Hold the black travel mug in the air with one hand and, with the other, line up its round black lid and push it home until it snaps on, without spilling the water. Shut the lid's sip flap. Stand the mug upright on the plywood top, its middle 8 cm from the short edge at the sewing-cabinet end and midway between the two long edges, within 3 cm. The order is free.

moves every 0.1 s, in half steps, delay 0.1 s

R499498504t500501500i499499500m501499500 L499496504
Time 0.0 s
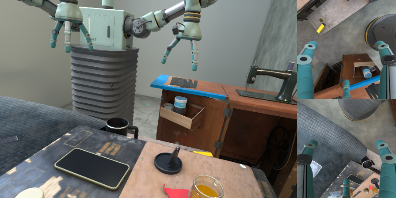C519 R425516422500600500597500474142t500418647i571541647m429541647e362465454 L536520421500600500403500526142t500582647i571459647m429459647e563445485

Rt500503500i495497501m505497501
Ri481489506m519489506
Rt500502500i481489505m519489505
Ri481489504m519489504
Ri487493501m513493501
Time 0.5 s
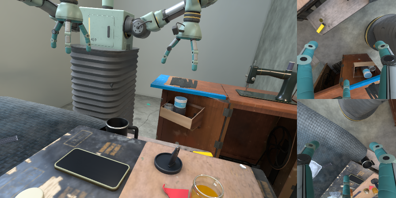C519 R425516423500600500597500474124t500421647i557533651m443533651e362465454 L536520421500600500403500526142t500582647i571459647m429459647e563445485

Ri490494500m510494500
Ri492496499m508496499
Ri493496499m507496499
Ri494497498m506497498
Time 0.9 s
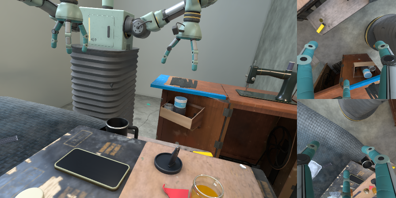C519 R425516423500600500597500474102t500422647i543525652m457525652e362465454 L536520421500600500403500526142t500582647i571459647m429459647e563445485

Rt500499500i495497498m505497498
Rt500498500i495497498m505497498
Ri495497497m505497497
Rt500498499i495497497m505497497
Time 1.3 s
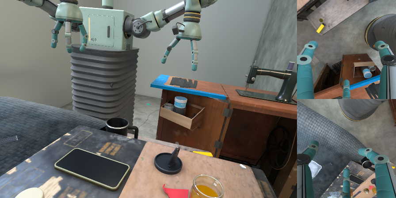C519 R425516423500600500597500474090t500420647i534520649m466520649e362465454 L536520421500600500403500526142t500582647i571459647m429459647e563445485

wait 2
Rt500499500
R497494503
R496494505
hold
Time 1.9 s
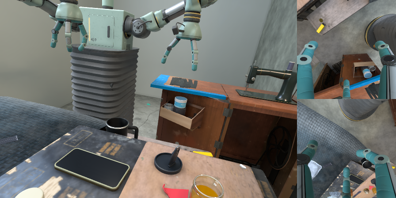C519 R425516423500600500597500474086t500418646i531518647m469518647e362465454 L536520421500600500403500526142t500582647i571459647m429459647e563445485

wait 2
L499498502
L501500503500498500500
L506502502499496502500
L513508504499490504500
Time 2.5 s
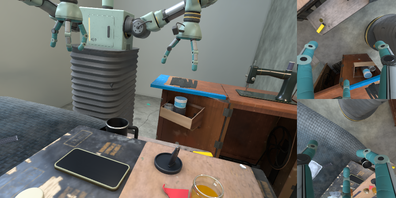C519 R425516423500600500597500474086t500418646i531518647m469518647e362464454 L536520421500600500403500526142t500582647i571459647m429459647e563445485

L520516504498486506500e521536507
L525526506499480508500e529550509
L528536505499476510500e533564509
L526544504500472513500e534574507
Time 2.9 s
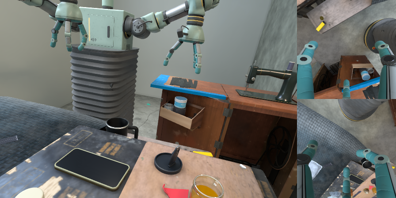C519 R425516423500600500597500474086t500418646i531518647m469518647e362464454 L539523421497600499402497518142t500582647i571459647m429459647e566451487

L523556501502470513500e533586502
L513566498505470516500e529596495
L502576494507470517500e524606485
L487584487510472516500e517616474
